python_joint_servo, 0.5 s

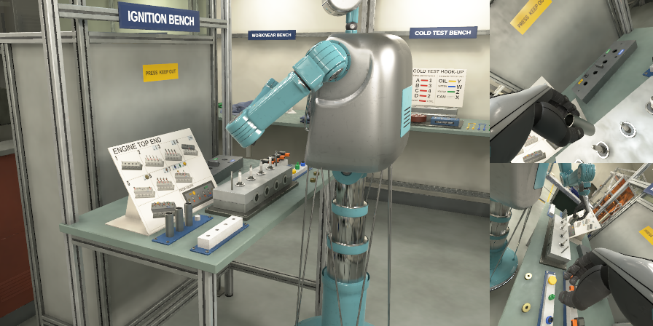R joints -36 56 45 122 97 -82 -52, 268 -400 264, 0 0 -100, 50 87 0, 22, tips 15 28 124, 24 65 126, 7 66 125. L joints 48 20 -70 123 15 -108 75, 385 41 228, 0 0 -100, -100 -1 0, 17, tips 15 -29 124, 25 -62 125, 6 -62 126. Torso joints 450. Base. Camera -394 1513 572, 46 -85 -25, -88 -48 0
right.servo_j([-0.623, 0.972, 0.786, 2.137, 1.699, -1.437, -0.904])
right.gripper.move(0.022)
right.move_thumb(0.015, 0.028, 0.124)
right.move_index(0.024, 0.065, 0.126)
right.move_middle(0.007, 0.066, 0.125)
left.servo_j([0.834, 0.344, -1.217, 2.152, 0.267, -1.879, 1.315])
left.gripper.move(0.017)
left.move_thumb(0.015, -0.029, 0.124)
left.move_index(0.025, -0.062, 0.125)
left.move_middle(0.006, -0.062, 0.126)
torso.move(0.450)
base.move(0.000, 0.000, 0.000)

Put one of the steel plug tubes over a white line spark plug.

right.servo_j([-0.623, 0.970, 0.786, 2.137, 1.699, -1.436, -0.906])
right.move_thumb(0.014, 0.028, 0.125)
left.servo_j([0.877, 0.017, -1.331, 1.883, 0.221, -1.824, 1.281])
left.gripper.move(0.002)
left.move_thumb(0.016, -0.045, 0.119)
left.move_index(0.023, -0.054, 0.123)
left.move_middle(0.006, -0.053, 0.122)
